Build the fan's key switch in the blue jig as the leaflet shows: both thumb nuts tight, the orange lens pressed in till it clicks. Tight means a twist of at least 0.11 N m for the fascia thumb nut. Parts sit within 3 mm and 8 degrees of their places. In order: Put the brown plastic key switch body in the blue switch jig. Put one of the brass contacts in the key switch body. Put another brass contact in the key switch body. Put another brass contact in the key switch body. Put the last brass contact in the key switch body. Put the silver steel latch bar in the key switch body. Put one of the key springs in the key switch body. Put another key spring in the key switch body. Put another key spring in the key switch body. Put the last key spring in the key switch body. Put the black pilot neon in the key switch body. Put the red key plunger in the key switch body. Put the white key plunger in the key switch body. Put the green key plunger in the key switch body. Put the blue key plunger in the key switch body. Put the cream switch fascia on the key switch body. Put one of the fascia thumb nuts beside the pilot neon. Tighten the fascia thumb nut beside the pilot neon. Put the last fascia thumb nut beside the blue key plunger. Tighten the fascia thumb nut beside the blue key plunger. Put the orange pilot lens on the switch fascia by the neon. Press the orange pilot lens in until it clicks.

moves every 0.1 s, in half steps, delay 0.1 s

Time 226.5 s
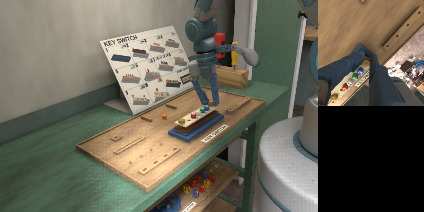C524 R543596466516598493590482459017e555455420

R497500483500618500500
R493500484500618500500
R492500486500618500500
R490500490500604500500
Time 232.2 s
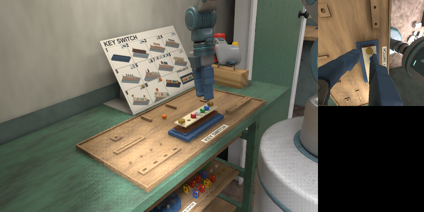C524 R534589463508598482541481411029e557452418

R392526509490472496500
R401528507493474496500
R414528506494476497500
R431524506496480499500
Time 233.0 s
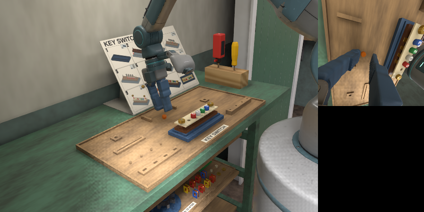C524 R502599466520595478563470428029e533472425

hold
R503498500
hold
R503496500500498500500
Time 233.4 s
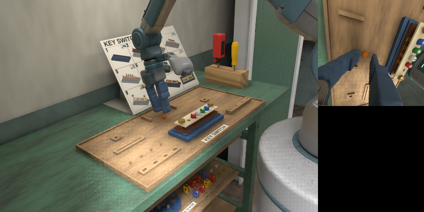C524 R501601466520596478563470428029e531474425

hold
R501498499
hold
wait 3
R503506497500502500493
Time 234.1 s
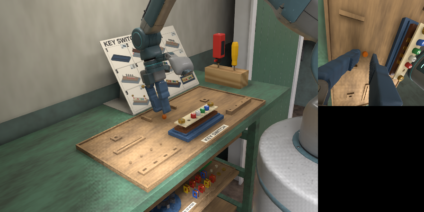C524 R501600466520595478564470429029e531474425

R504514499
R503520500
R501518501
R500516500
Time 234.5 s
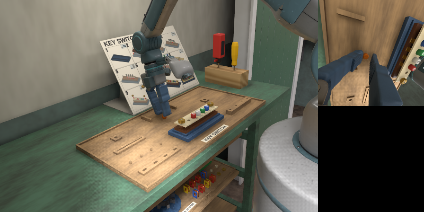C524 R501604466520595478563470429022e531475426

R500510500
R500506500
R501502499
hold
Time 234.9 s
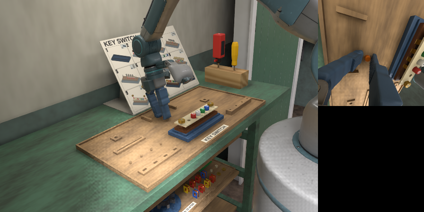C524 R501607466520595478563470429022e530478427

hold
hold
hold
R503498500500500500487
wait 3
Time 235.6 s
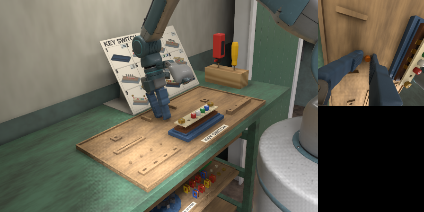C524 R501607466520595478563470429016e530478427

hold
hold
R503496497
R503486497500500500490
R506472492
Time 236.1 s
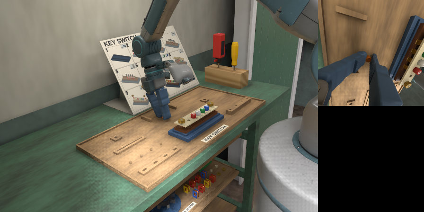C524 R501607466520595478563470429013e530478427

R519462473
R533458451
R546452430497498500500
R554446420497496500500
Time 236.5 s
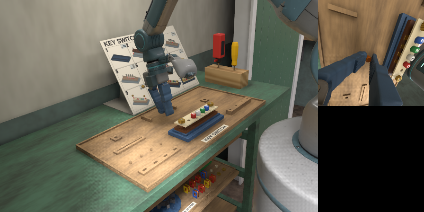C524 R504600461520596478563471428013e533470423

R555450422
R549460427497498497500
R542474440497498497500
R533488451497498497500
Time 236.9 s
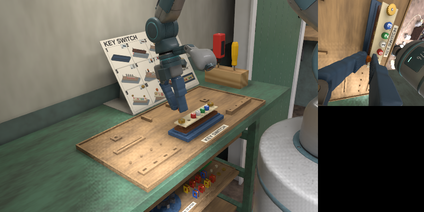C524 R515591445520595478565470430013e540456412

R520502469
R509510486
R506508494
hold
